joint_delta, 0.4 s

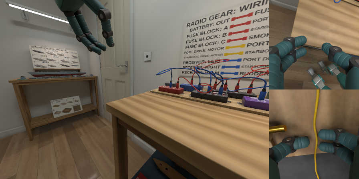R joints 91 93 -87 48 114 -79 24, 464 -686 1, -1 -1 -100, 63 -77 -1, 13, tips 0 -16 129, 12 15 131, -12 15 131. L joints 130 83 -80 129 -78 57 -44, 450 83 191, 33 -46 -82, -58 -79 21, 26, tips 0 22 145, 12 -21 146, -12 -21 147. Torso joints 396. Base. Head 0 13. Camera 191 0 125, 98 0 -22, 0 -100 0

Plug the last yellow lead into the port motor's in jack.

R490493501493505507496499t500500500i500500500m500500500 L501498500498500501501501t500500500i500500500m500500500 B500500500
